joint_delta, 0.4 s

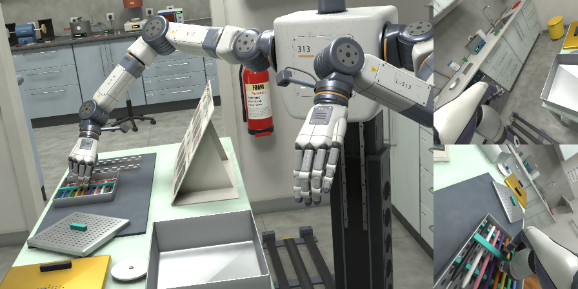R joints 34 103 -84 75 2 37 57, 335 -694 45, 17 -18 -97, 85 53 5, 0, tips 15 36 124, 16 58 126, 7 44 67, -10 40 60, -20 39 55. L joints 64 33 -46 102 42 -98 45, 614 165 248, 0 0 -100, -100 0 0, 96, tips 15 12 123, 21 -106 124, 4 -106 125, -13 -107 122, -28 -104 102. Torso joints 751. Base. Camera 1487 538 631, -80 -52 -30, -51 85 -11

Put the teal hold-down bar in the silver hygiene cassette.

R505494489499513494487501t502510497i502490497m500500500r500500500l501500500 B500500500
